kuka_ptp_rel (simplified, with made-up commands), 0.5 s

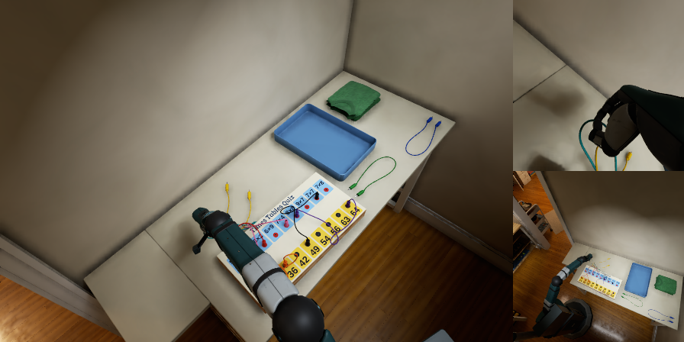R joints 83 42 73 25 -3, 159 -711 102, -3 -7 -100, 16 -98 6, 0, tips 18 39 105, 20 47 107, 6 45 63. Torso joints 486. Base. Camera 185 -127 1098, -23 -57 -79, -88 46 -8

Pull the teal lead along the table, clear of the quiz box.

PTP_REL {A1 -2.92, A2 -0.90, A3 -6.01, A4 8.22, A5 0.31}
GRIP(0.4)
